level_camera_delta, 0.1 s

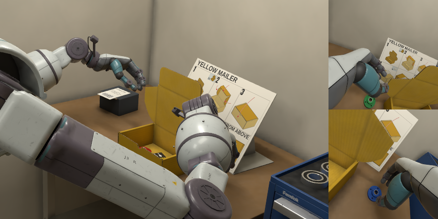R 219 799 1502, 0 100 0, 77 0 64, 44, tips 21 26 153, 30 90 155, 6 90 154. L -49 675 1859, 67 57 -47, -58 0 -82, 22, tips 21 -37 153, 30 -79 154, 6 -79 154. Base. Camera 873, 3 38 92, 100 -7 0

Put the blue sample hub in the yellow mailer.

R499500498500500499501t500499500i500500500m500500500 L500499498500500500501t500501500i500500500m500500500 B500500500
